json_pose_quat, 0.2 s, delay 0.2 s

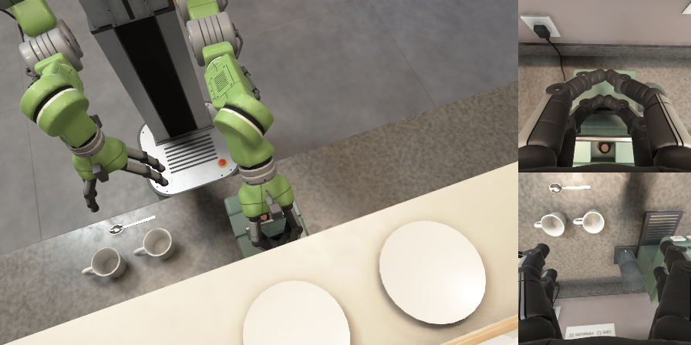R 615 -81 328, 16 6 -98, 0 100 6, 126, tips 18 -74 147, 18 74 147, -18 74 147, -18 -74 147. L 841 169 341, 65 0 -76, -1 -100 0, 0, tips 18 7 147, 18 -6 147, -18 -6 147, -18 6 147. Camera 1020 112 1088, -41 8 -91, 33 94 -6
{"right": {"position": [0.615, -0.081, 0.328], "rotation": [0.082, 0.001, 0.996, 0.031], "gripper": 0.126, "thumb": [0.018, -0.074, 0.147], "index": [0.018, 0.074, 0.147], "middle": [-0.018, 0.074, 0.147], "ring": [-0.018, -0.074, 0.147]}, "left": {"position": [0.841, 0.169, 0.341], "rotation": [0.000, 0.938, -0.003, 0.348], "gripper": 0.000, "thumb": [0.018, 0.007, 0.147], "index": [0.018, -0.006, 0.147], "middle": [-0.018, -0.006, 0.147], "ring": [-0.018, 0.006, 0.147]}}

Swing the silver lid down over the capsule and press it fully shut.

{"right": {"position": [0.615, -0.080, 0.328], "rotation": [0.083, 0.001, 0.996, 0.031], "index": [0.018, 0.074, 0.146]}, "left": {"position": [0.786, 0.169, 0.342], "rotation": [0.000, 0.918, -0.003, 0.396], "thumb": [0.018, 0.004, 0.145], "index": [0.018, 0.000, 0.144], "middle": [-0.018, 0.000, 0.144], "ring": [-0.018, -0.001, 0.145]}}
